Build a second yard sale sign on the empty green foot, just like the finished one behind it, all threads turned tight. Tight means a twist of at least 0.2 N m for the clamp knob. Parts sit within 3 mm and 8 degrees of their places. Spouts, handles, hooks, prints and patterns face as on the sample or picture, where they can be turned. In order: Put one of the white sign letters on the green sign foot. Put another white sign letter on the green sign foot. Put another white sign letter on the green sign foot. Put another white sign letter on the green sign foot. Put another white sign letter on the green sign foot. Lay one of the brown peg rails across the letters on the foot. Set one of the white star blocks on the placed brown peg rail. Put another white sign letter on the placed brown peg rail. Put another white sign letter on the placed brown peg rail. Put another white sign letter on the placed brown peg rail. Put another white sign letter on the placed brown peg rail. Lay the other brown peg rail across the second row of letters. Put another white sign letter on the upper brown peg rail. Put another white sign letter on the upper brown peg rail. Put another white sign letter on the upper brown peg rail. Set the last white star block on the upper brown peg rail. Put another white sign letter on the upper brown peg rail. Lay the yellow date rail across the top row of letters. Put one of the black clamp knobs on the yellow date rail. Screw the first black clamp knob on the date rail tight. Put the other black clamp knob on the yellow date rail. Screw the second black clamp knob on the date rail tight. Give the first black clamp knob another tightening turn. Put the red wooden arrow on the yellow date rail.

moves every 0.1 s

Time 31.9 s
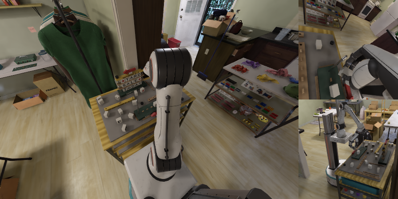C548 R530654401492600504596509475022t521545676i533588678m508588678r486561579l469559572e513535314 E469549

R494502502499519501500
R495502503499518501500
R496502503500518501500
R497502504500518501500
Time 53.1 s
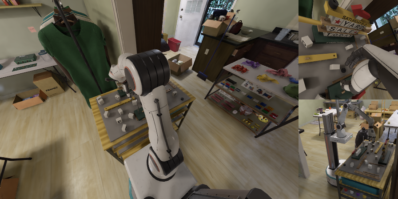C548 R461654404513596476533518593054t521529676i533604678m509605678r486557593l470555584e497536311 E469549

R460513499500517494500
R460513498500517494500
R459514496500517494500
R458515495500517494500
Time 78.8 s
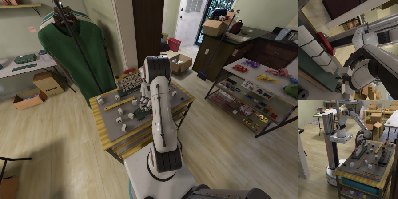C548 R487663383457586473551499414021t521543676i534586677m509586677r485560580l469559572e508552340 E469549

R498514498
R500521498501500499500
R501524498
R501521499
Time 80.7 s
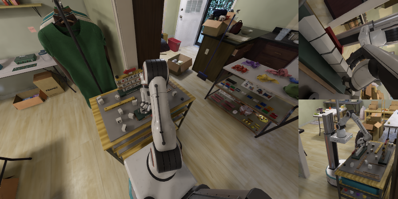C548 R486677383458587474552499414028t521540676i534589677m509589678r485560580l469559572e506558345 E469549

Rt500498500r500499505l500499506
Rr500499509l501499504
R501500499l501498504
Rt500500501r500499507l502498504
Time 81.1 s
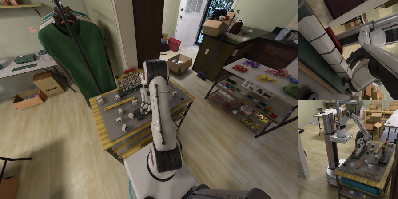C548 R487677383458587474552499414037t521537676i534595678m509596678r486557590l469556579e506558345 E469549

Rr500500503l501498504
Rr500500502l501500503
hold
hold
R501490499
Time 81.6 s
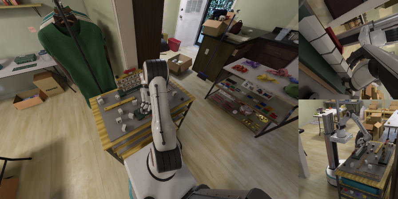C548 R487677383458587474552499414037t521537677i534595678m509596678r486557594l470555584e506558345 E469549

R502479500500499501500
R506467501500496501500
R510459502500494501500
R512457504500489501500
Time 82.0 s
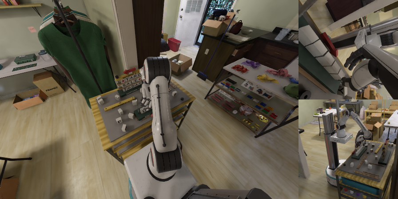C548 R489664383458587473556501417037t521537677i534595678m509596678r486557594l470555584e508552340 E469549

R511459505500485500500
R503468506501483499500
R494479506501482499500
R486487506501481498500
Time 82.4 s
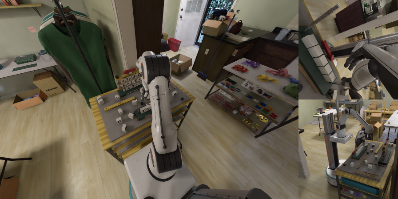C548 R491650386466587465574502433037t521537677i534595678m509596678r486557594l470555584e505549336 E469549

R480492506501482497500
R477495507502482497500
R478498508503482498500
R480499510503482499500
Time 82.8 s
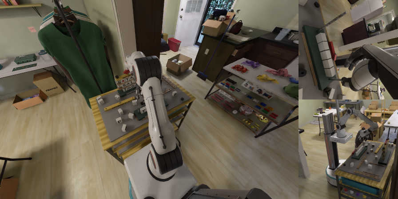C548 R484648388478589460588500452037t521537677i534595678m509596678r486557594l470555584e497551335 E469549

R484499511503483499500
R487500512502483499500
R489501512502482499500
R490502513503483500500
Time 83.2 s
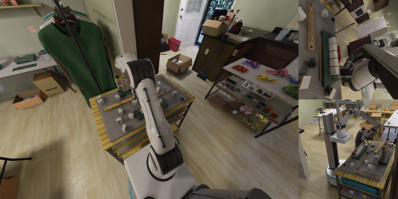C548 R478648394491591458598499478037t521537677i534595678m509596678r486557594l470555584e490554335 E469549

R492504513503483500500
R493507513503483500500
R493509511502485500500
R494509508502488501500
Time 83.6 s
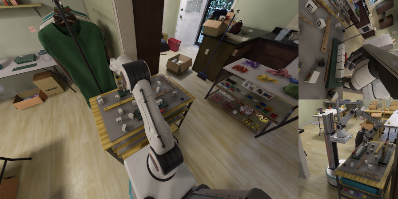C548 R474651400504592460600499507037t521537677i534595678m509596678r486557594l470555584e486555335 E469549

R496506505502492501500
R499502502
R501500500501499500500
hold
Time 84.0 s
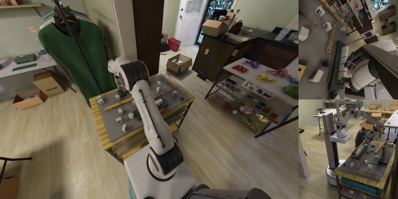C548 R473653402507592462599499515037t521537677i534595678m509596678r486557594l470555584e485555334 E469549

hold
hold
B500495500
B500488500
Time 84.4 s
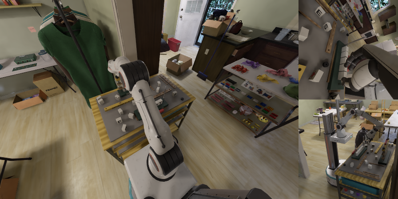C548 R473653402507592462599499515037t521537677i534595678m509596678r486557594l470555584e486555334 E469549

B500479500
B500471500
B500463500
B500456500
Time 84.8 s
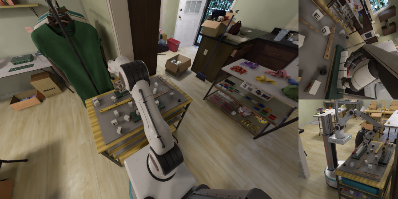C548 R473653402507592462599499515037t521537677i534595678m509596678r486557594l470555584e486555334 E469549

B500451500
B500445500
B500440500
B500436500
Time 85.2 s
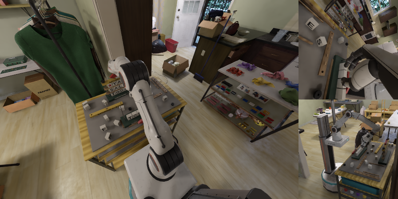C548 R473653402507592462599499515037t521537677i534595678m509596678r486557594l470555584e486555334 E469549

B500432500
B500431500
B500429499
B500431499
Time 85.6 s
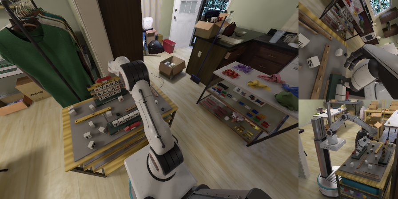C548 R473653402507592462599499514037t521537677i534595678m509596678r486557594l470555584e485555334 E469549

B500432500
B500435500
B500436500
B500440500
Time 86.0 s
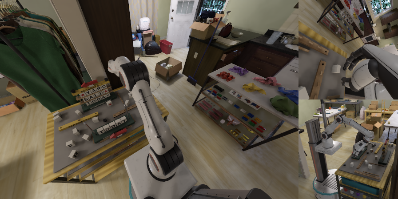C548 R473653402506592462599499514037t521537677i534595678m509596678r486557594l470555584e485555334 E469549

B500446500
B500453500
B500461500
B500467500
